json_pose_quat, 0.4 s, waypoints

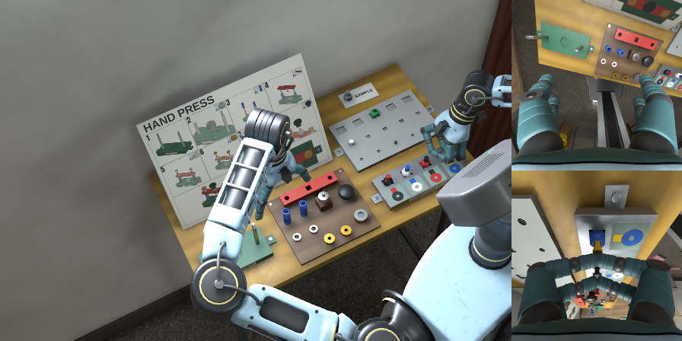R 379 -299 31, 10 35 -93, -97 24 -1, 0, tips 19 -5 105, 19 6 105, -19 6 109, -19 -5 109. L 464 122 244, 0 0 -100, 0 -100 0, 112, tips 19 66 131, 19 -66 131, -19 -66 131, -19 66 131. Base. Camera -139 514 1458, 47 -27 -84, -64 -77 -11
{"right": {"position": [0.379, -0.299, 0.031], "rotation": [0.147, -0.606, 0.774, 0.108], "gripper": 0.000, "thumb": [0.019, -0.005, 0.105], "index": [0.019, 0.006, 0.105], "middle": [-0.019, 0.006, 0.109], "ring": [-0.019, -0.005, 0.109]}, "left": {"position": [0.464, 0.122, 0.244], "rotation": [0.001, 1.000, 0.001, 0.000], "gripper": 0.112, "thumb": [0.019, 0.066, 0.131], "index": [0.019, -0.066, 0.131], "middle": [-0.019, -0.066, 0.131], "ring": [-0.019, 0.066, 0.131]}, "base": [0.000, 0.000, 0.000]}

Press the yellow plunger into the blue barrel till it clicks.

{"right": {"position": [0.378, -0.299, 0.038], "rotation": [0.150, -0.604, 0.774, 0.116], "thumb": [0.019, -0.001, 0.105], "index": [0.019, 0.000, 0.103], "middle": [-0.019, -0.001, 0.103], "ring": [-0.019, 0.002, 0.103]}, "left": {"position": [0.466, 0.120, 0.244], "rotation": [0.000, 1.000, 0.001, 0.000]}}
